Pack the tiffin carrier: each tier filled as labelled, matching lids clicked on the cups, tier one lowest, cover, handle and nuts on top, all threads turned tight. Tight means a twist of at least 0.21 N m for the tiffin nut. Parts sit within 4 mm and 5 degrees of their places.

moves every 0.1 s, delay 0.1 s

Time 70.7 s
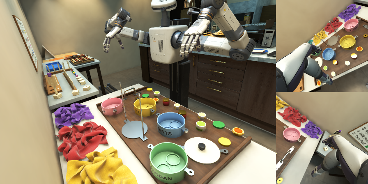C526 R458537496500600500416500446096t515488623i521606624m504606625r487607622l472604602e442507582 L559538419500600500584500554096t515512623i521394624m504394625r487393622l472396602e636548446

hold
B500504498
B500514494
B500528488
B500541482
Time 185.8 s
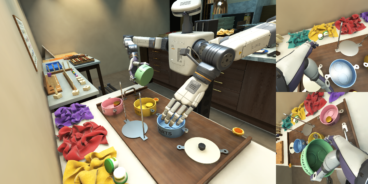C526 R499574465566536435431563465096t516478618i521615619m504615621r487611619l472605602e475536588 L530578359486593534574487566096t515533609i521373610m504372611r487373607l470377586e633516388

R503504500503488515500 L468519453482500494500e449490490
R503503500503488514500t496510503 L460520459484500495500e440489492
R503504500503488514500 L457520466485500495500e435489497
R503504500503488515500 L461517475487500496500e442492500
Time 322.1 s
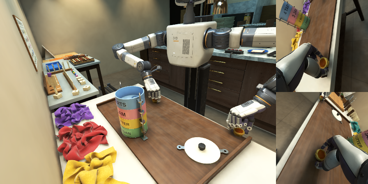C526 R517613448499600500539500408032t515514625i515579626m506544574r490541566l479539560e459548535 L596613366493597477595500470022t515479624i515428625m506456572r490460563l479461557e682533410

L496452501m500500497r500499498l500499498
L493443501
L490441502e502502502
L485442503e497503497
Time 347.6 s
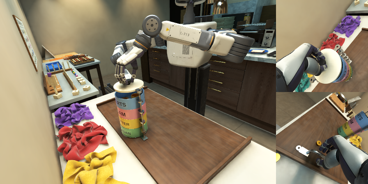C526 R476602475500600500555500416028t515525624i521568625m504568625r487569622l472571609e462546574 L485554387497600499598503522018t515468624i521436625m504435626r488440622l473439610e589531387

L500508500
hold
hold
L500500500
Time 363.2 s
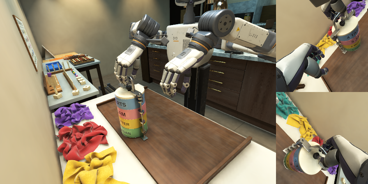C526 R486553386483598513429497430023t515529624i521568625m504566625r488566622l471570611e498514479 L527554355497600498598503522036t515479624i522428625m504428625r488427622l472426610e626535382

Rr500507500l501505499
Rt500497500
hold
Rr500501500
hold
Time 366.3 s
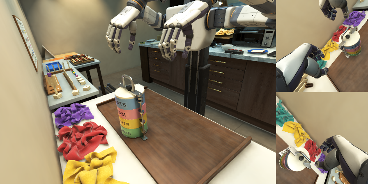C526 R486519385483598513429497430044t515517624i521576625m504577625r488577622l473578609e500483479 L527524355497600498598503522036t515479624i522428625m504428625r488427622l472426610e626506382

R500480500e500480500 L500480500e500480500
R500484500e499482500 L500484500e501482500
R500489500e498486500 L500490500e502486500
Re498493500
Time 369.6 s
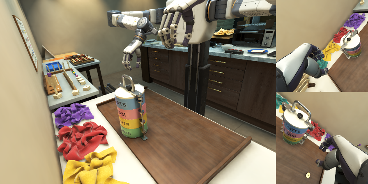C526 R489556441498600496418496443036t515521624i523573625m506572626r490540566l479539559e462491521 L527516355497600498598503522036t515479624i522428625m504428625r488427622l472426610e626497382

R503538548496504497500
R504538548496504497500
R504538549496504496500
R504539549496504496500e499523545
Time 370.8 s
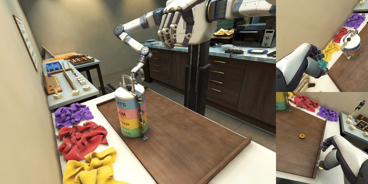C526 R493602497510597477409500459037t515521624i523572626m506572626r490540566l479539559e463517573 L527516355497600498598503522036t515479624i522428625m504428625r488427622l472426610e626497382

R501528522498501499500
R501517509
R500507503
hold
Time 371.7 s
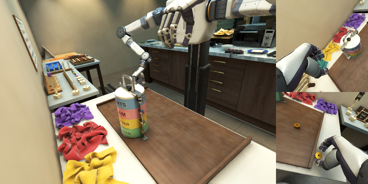C526 R493611505511596475408500461037t515521624i523572626m506572626r490540566l479539559e467521582 L527516355497600498598503522036t515479624i522428625m504428625r488427622l472426610e626497382

hold
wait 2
Li500498501
Lt500506501i500491502m500495501r500505498l500500499
Lt500518502i501481502m500485502r501521487l502512496
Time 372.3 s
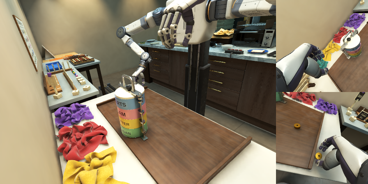C526 R493611504511596475408500461037t515521624i523572626m506572626r490540566l479539559e467521582 L527516355497600498598503522037t515479624i522428625m504428625r488427622l472426610e626497382

Lt500528500i502472499m501474501r502533465l505528484
Lt501527497m502472499r502528455l507535462
Li501485497m502480498r501512462l504523455
Lr501501477l502509470
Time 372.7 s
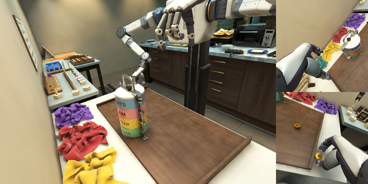C526 R493611504511596475408500461037t515521624i523572626m506572626r490540566l479539559e467521582 L527516355497600498598503522088t515505625i523401626m505404627r489459590l477454593e626497382

Ll500500488
Lr500500495l501500498
Lr500500498l501500498
hold
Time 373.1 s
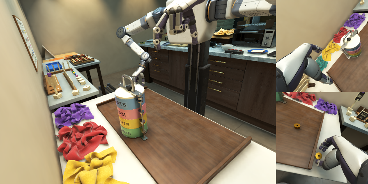C526 R493611504511596475408500461037t515521624i523572626m506572626r490540566l479539559e467521582 L527516355497600498598503522096t515512623i524394624m506394625r490460567l479462562e626497382

hold
Ll500499499
R500503500 L499503504t500483502i500513501m500511500l499499498
R500509500 L496511513501499501500t500481502i500514501m500512500
R500513500 L492521524502497501500i500513500m500512500
R500514500 L488530535503495501500t500488500i500510500m500512500
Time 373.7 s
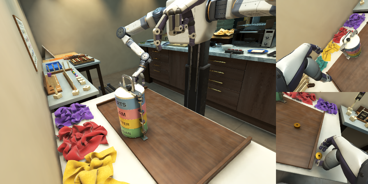C526 R493612504511596475408500461037t515521624i523572626m506572626r490540566l479539559e467521581 L527518357496600499597504522081t515500624i523405626m506402625r490460566l478461560e627497382

R500512500 L485535543503494501500t500488500i500512500m500512500
L484538546503493501500t500487500i500512500m500512500
L484539546504493501500t500489500i500511500m500512500
L484539547504494502500t500498500i500505500m500511500
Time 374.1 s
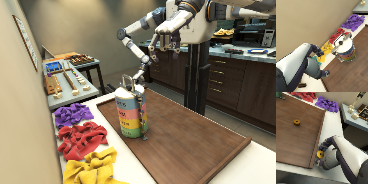C526 R493617504511596475408500461037t515521624i523572626m506572626r490540566l479539559e468524580 L521531372495600502595504530053t515485625i523419625m506416625r490460566l478461559e627502382

L485538546504494502500t500498500i500505500m500505500
L485539546504494501500t500502500i500501500m500500499e483517502
L484538546504493501500t500495499i500504499m500501499r500500499e481517502
L484538546503493501500t500498500i500502500m500503500r499500500
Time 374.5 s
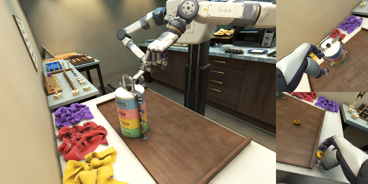C526 R493617504511596475408500461037t515521624i523572626m506572626r490540566l479539559e468524580 L514546390493600507592504538041t515481625i523426625m506425625r490460566l478461559e622509382

L485539546503493501500t500494499i500503500m500503500r500500499
L485539546503493501500t499500500i500500501r500500501
L485539546504493502500
L484538546504494502500m500500501
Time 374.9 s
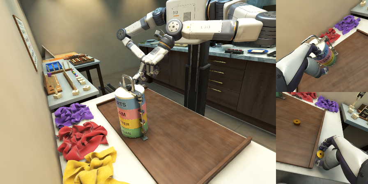C526 R493617504511596475408500461037t515521624i523572626m506572626r490540566l479539559e468524580 L508561408491599510588504547034t515477624i523428625m506428625r490460566l478461559e612518384

L485538546504494501500e470530517
L484538547503494501500e469530520
L484539546503493501500e470532523
L485538545503493502500e472533527
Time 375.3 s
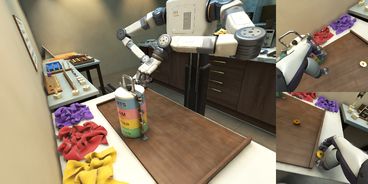C526 R493617504511596475408500461037t515521624i523572626m506572626r490540566l479539559e468524580 L501576427488598514584503554036t515479624i523427626m506427626r490460567l478461559e600530391

L485539546504493502500
L485538546504494502500
L485540546504493501500
L485539544503493501500e478529537
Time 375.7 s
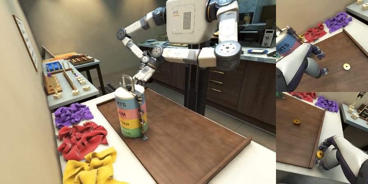C526 R493617504511596475408500461037t515521624i523572626m506572626r490540566l479539559e468524580 L495591444484597518579502562036t515479624i523427626m506428626r490460567l478461559e590544402

L487537539503494501500e482524534
L491532526502496501500e489517525
L496523515
L499512506
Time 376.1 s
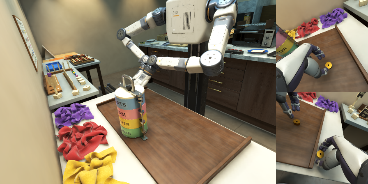C526 R493617504511596475408500461037t515521624i523572626m506572626r490540566l479539559e468524580 L489605459481596520574500568036t515479624i523427626m506428626r490460567l478461559e582553415

hold
hold
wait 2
L500506499
L500511499
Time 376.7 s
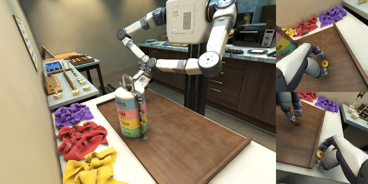C526 R493617504511596475408500461037t515521624i523572626m506572626r490540566l479539559e468524580 L489608461481596520573500568036t515479624i523427626m506428626r490460567l478461559e582555417

L500515500
L500513500
L500509500
hold
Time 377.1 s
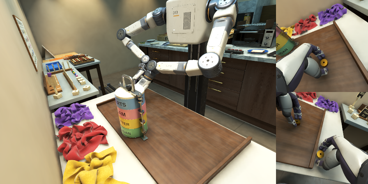C526 R493617504511596475408500461037t515521624i523572626m506572626r490540566l479539559e468524580 L489613461481596520573500568036t515479624i523427626m506428626r490460567l478461559e583557418

hold
hold
Rt500512500i500488500m500487500 Lt500489500i500513499m500513499
hold
Rt500512500i500489500m500492500 Lt500489500i500507499
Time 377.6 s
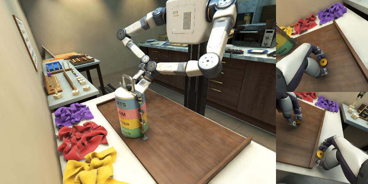C526 R493617504511596475408500461033t515523625i524571626m506570626r490540566l479539559e468524580 L489614461481596520573500568033t515477624i523429626m506430626r490460567l478461559e583557418

Rt501503499i500499499m500500499 Lt501499500m500500499
Rt501510496i499498498m500498497r500501498l500500498 Lt501493498i499502499m500502499r500500498
Rt502515494i498494497m499495496r500500497 Lt501487495i499506498m500505497r500500497l501499497
Rt502514495l500500497 Lt501484495i499508498m500508497
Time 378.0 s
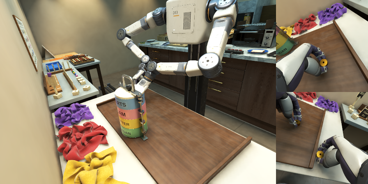C526 R493617504511596475408500461021t515528625i524565626m506564625r490540565l479539559e468524580 L489614461481596520573500568022t515473625i524436625m506436625r490460566l478461559e583557418

Rt501514496i499490497m500492497r500500497 Lr500500497
R500494499m500493498r500500497l501500498 L501493499i499509498m499508497r500500497l501499498
R500483499l501501498 L502483498l501500498
R500468498r500500497l500501498 L509472492500498500500r500500497l500500498e503490486
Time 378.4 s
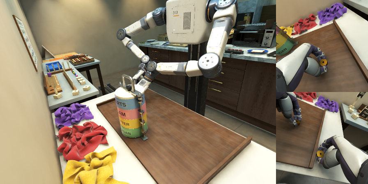C526 R493616504511596475408501461019t515530624i524565625m506563624r491540562l479540556e468524580 L489614461481596520573500568020t515471624i524437625m507436625r490460562l479460556e583557418

R499454496 L519466483500496500500m500508497r500500497l500500498
R498448489500499501500r499500497l500500498 L530466473500493500500
R496450479500497501500 L537470467500492500500r500499497l500499498e531490472
R494460469500493500500r500501498l500501498 L540476465500492500500e535489472
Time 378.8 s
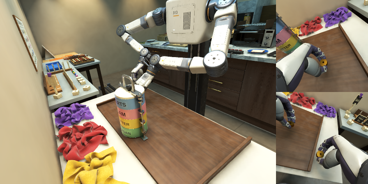C526 R492601502511596475408500460019t515530624i524564625m506563625r490540559l479540554e468517585 L495601455480596519570500572020t515471624i524437625m506436625r490460559l479460554e588553411

R491469461500487499500e488483483 L541477463500491500500e538487473
R489475455500483500500 L540478463500491499500i499507498r500499499l500499499e540486476
R487476450500482500500m500494498r499501499l500501499 L541477463500491499500e541484478
R487477448500483500500 L538477462500491499500e540482479
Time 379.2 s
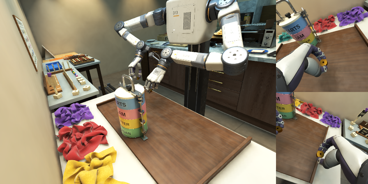C526 R490587488515596477415500447019t515530624i524564625m506563625r491541557l478541552e464510579 L511592441478596517561501579020t515471624i524437625m506436625r490459557l478459552e603548401

R487477446500484500500 L534476460500491500500r499499499l500500499e539479481
R487477446500484500500r500502499 L526474457500490500500e534476482
R487477446499484500500 L518472453500490500500
R487477446499484500500 L507471451500489499500
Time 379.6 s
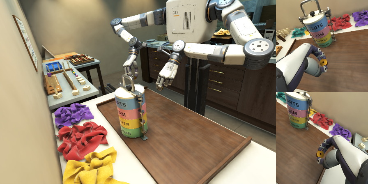C526 R485578468520596481429501429019t515530624i524564625m506563625r490542556l478542551e459503565 L525582426476596514550500586020t515471624i524437625m506436625r490458556l478458551e618540394

R487478447500484500500 L496471451500489500500
R487478447500484500500 L485473453500489500500
R487478447500484500500e501473454 L476475454499490500500e484485493
R488478446500484500500e504472452 L469475456499491500500
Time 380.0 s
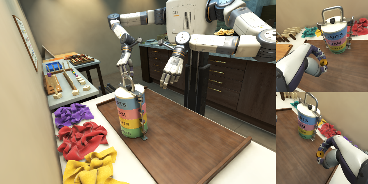C526 R481570447523596486447501415019t515530624i524564625m506563625r490543555l478542551e457495548 L525571407474596510537500593020t515471624i524437625m506436625r490458556l478458551e622533389

R487477446500484500500 L466476458500491500500
R487477446499484500500 L465477459500491500500
R487476445499484500500 L464477459500491500500
R489479451499484500500 L465477460499491500500e465487501
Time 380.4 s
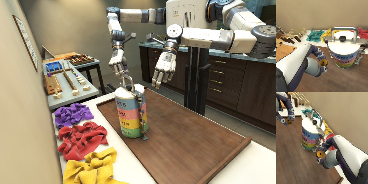C526 R477561425526596492466501406019t515530624i524564625m506563625r490543555l478542551e460487530 L513562389473596507525500597020t515471624i524437625m506436625r490458556l478458551e612528388

R491484460500483500500 L466479462500489500500e464485502
R492490468499486500500 L470484467499491500500
R494496474 L477492474
R496499482 L486498484499498501500
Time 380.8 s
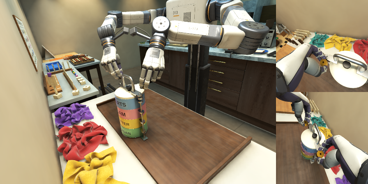C526 R474554408528596497487501401019t515530624i524564625m506563625r490543555l478542551e464494515 L500554374473596504513500599020t515471624i524437625m506436625r490458556l478458551e598523388

R499500491 L494500492
hold
hold
hold
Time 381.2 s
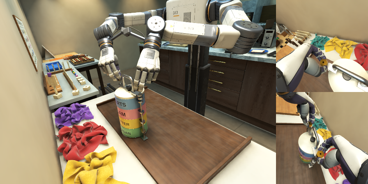C526 R473554403528596497489500401019t515530624i524564625m506563625r490543555l478542551e466496510 L497554369473596503511500599020t515471624i524437625m506436625r490458556l478458551e595522389

hold
hold
hold
L501500500
hold
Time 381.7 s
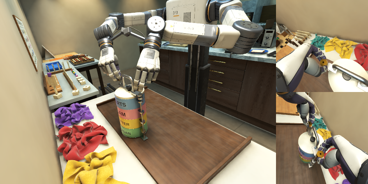C526 R473554404527596497488500401019t515530624i524564625m506563625r490543555l478542551e466496511 L497554369472596502511501599020t515471624i524437625m506436625r490458556l478458551e595523389

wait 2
R500501499 L499502500
R499503499 L499503500
R500506500 L499505500501501500500
R500507500 L499506500
